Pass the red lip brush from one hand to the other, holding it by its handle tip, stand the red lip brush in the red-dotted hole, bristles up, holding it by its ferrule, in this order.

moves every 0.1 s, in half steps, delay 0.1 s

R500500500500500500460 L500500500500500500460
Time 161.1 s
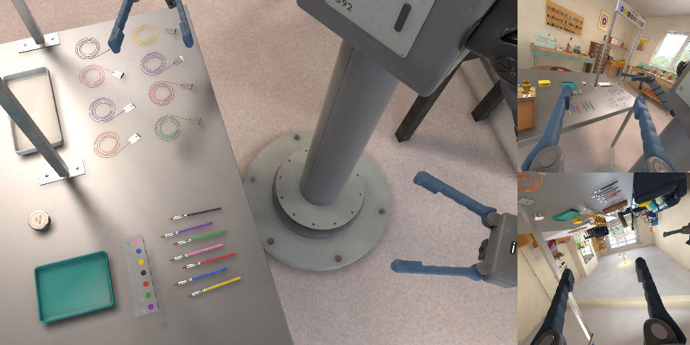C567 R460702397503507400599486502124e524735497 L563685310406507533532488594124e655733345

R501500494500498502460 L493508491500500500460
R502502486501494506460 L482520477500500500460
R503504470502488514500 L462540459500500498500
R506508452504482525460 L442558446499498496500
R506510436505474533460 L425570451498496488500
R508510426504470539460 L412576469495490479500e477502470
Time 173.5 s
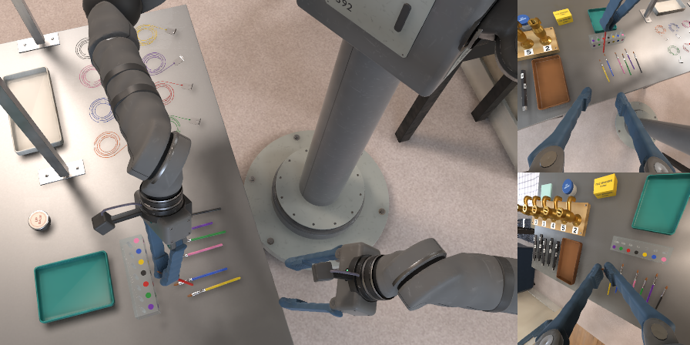C567 R469726295494587451437535569004e445682405 L523722292441580510517500599050e644681286

R435500502501490553500e488402486
R437498500502490551500e494408485
R441498501502490549500e501418482
R451500500502492539500e505434483
R465504500502494527500e507452485
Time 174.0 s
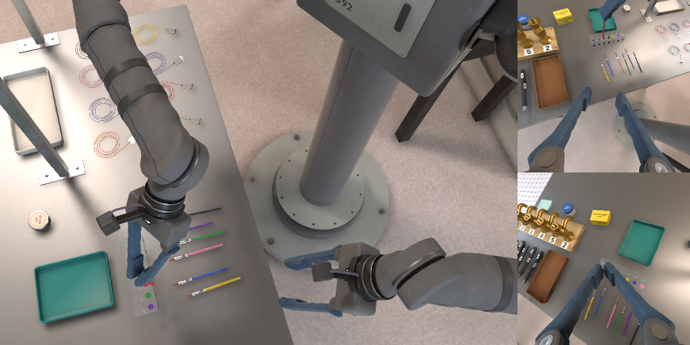C567 R458726295468581450424510565004e442664402 L523722292441580510517500599050e644681286

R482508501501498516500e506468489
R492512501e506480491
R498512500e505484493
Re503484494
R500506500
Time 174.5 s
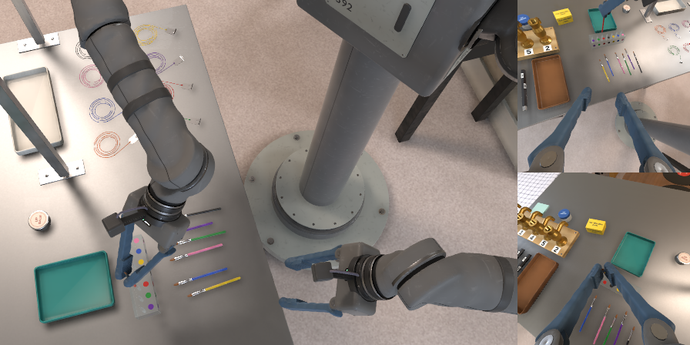C567 R453728295459576450422500563004e443657400 L523722292441580510517500599050e644681286

hold
hold
hold
R500500500507500495500
R500498500512500490500
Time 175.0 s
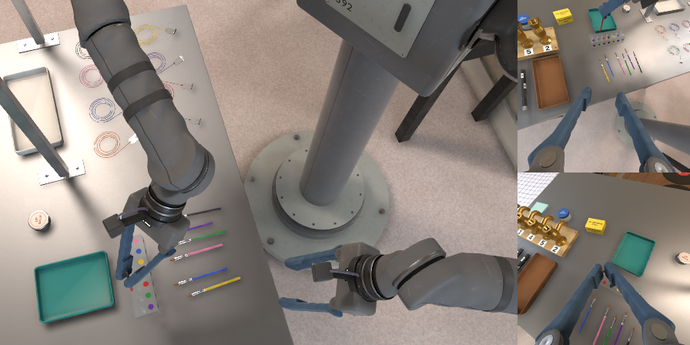C567 R453729295459576450422500563004e444656400 L523722292441580510517500599050e644681286

R500496500519500485500
R500496500519500483500
R502498500514500486500
R500502500
R500506502
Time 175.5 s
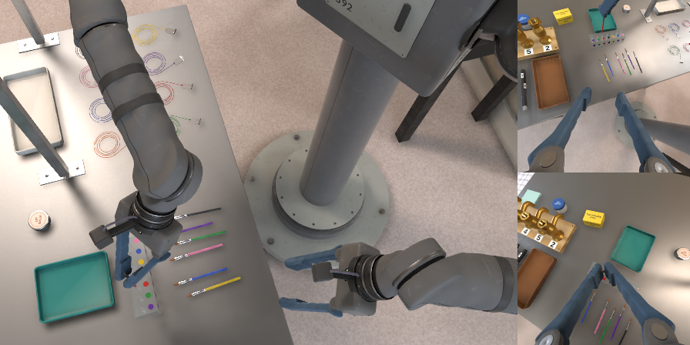C567 R453728295466584458422500563004e445654398 L523722292441580510517500599050e644681286

R500508500
hold
R500504500
hold
hold
R500506502
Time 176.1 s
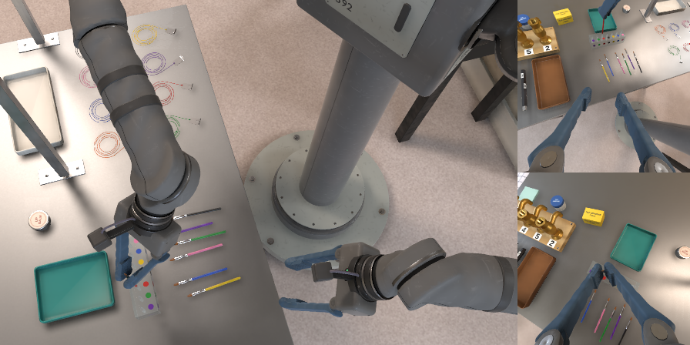C567 R453729295467585459422500563004e445655398 L523722292441580510517500599050e644681286

R500510502
R500514502
R500516500
R500520500
R500526500
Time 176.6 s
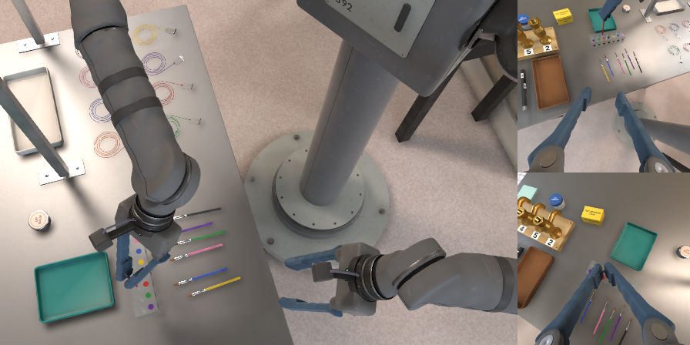C567 R453731295467585459422500563004e445656398 L523722292441580510517500599050e644681286

R500534500
R500538500
R500536500
R500528500
hold
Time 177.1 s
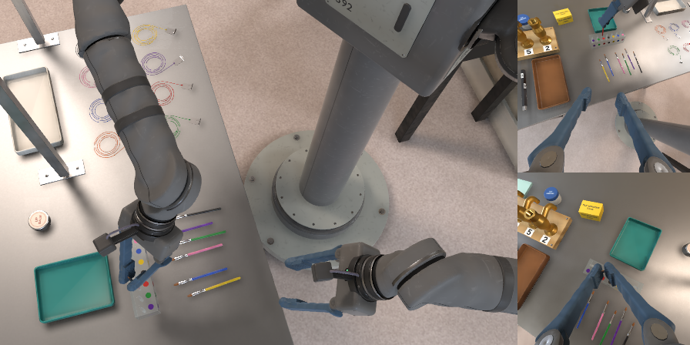C567 R453738295467585459422500563004e446659397 L523722292441580510517500599050e644681286

R502508500
hold
hold
R500502500502500500518
hold
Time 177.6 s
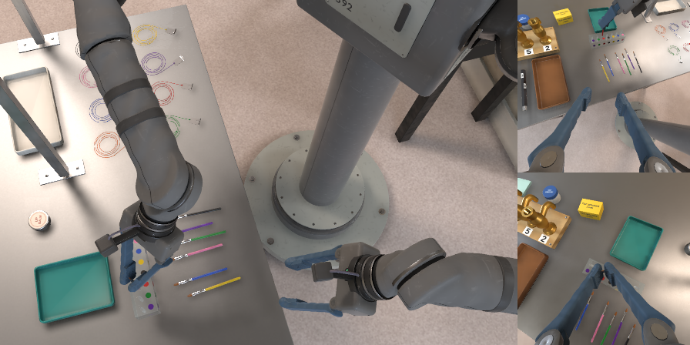C567 R453739295467585459422500563004e446660397 L523722292441580510517500599050e644681286

hold
hold
hold
hold
R502498500500500500531
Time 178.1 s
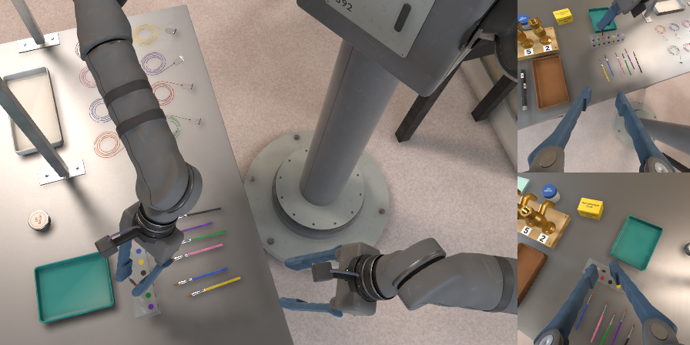C567 R453739295467585459422500563024e446660397 L523722292441580510517500599050e644681286

R505484507
R512464514
R522430528
R532402538
R539386545
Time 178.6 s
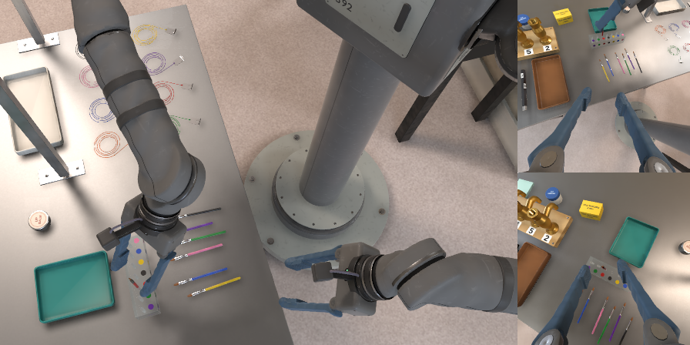C567 R455733298467585459422500563055e445657398 L523722292441580510517500599050e644681286

R539386547
R530410537500500498500
R520438526
R510468514
hold
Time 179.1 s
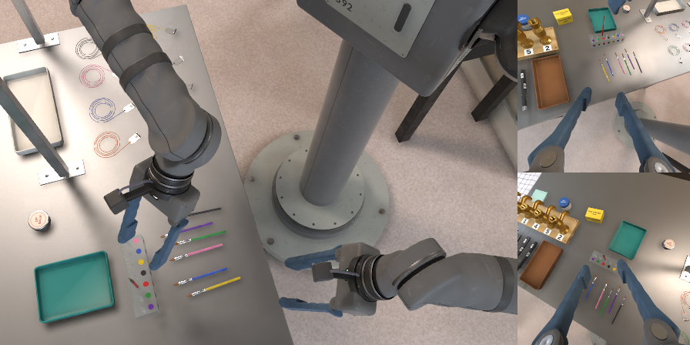C567 R461715305467585459422500563055e443644403 L523722292441580510517500599050e644681286

R502494502
hold
hold
hold
hold
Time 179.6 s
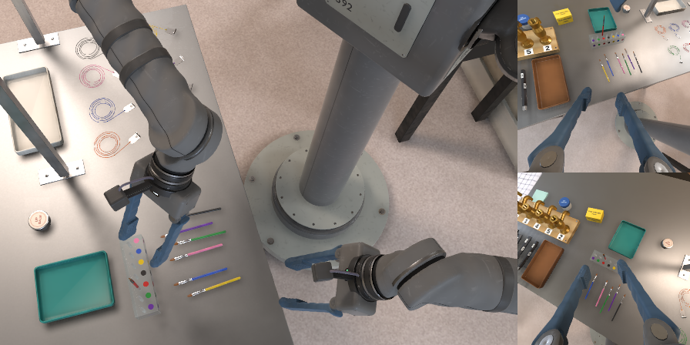C567 R461714305467585459422500563055e443642404 L523722292441580510517500599050e644681286

hold
hold
hold
hold
hold
